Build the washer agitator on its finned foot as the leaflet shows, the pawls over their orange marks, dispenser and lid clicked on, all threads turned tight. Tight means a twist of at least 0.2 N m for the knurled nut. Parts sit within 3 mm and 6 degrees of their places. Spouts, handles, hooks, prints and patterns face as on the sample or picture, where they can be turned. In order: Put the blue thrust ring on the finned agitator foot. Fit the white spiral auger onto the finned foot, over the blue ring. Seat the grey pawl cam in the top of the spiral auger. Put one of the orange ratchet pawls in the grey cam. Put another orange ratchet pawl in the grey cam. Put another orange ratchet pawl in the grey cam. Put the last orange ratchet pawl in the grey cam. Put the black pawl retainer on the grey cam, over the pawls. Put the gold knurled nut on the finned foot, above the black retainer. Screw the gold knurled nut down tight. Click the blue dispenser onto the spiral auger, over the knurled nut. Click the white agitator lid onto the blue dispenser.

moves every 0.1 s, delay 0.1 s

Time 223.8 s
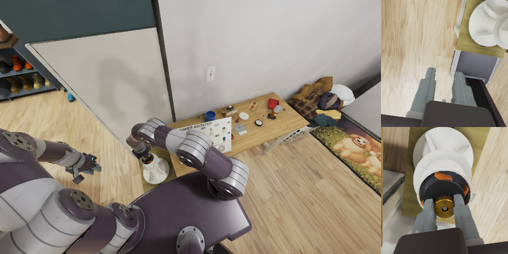C555 R424700336500600499435500424027e465592315 L378662302501600500593500536026e409548275

hold
R502500500500500500494
hold
hold
R502500500500523500500
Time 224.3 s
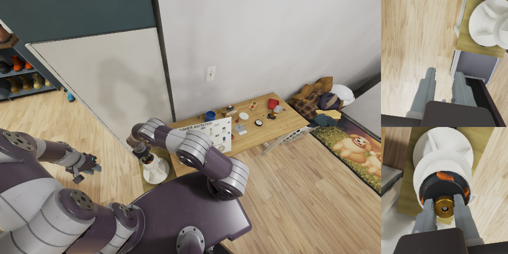C555 R424700336500600499436500423027e465592315 L378662302501600500593500536026e409548275

R502500500500547500500
R502500500500554500500
R502500500500555500500
R502500500500555500500
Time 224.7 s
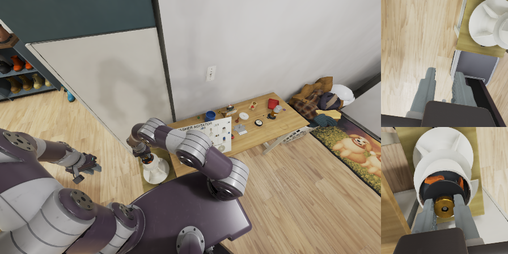C555 R424700336500600500401500489027e465591315 L378662302501600500593500536026e409548275

R502500501500554500500
R502500501500554500500
R502500501500555500500
R502500500499555500500
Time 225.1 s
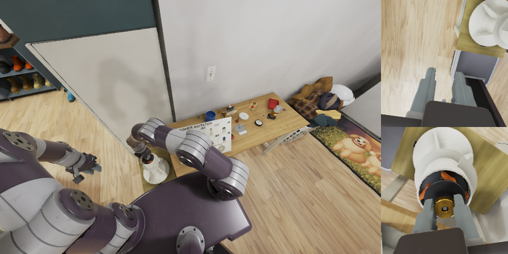C555 R424700336500600500424500566027e465592315 L378662302501600500593499536026e409548275

R502500500499554500500
R502500500500555500500
R502500500500555500500
R502500500499554500500
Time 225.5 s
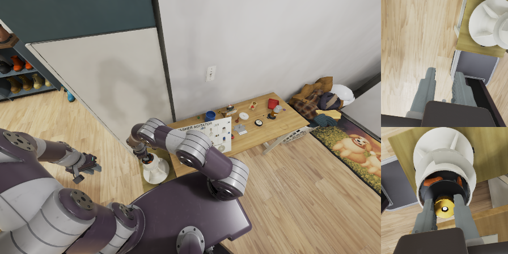C555 R424700336500600501497499600027e465592315 L378662302501600500593500536026e409548275

R502500500499555500500
R502500500499555500500
R502500500499554500500
R502500500499555500500
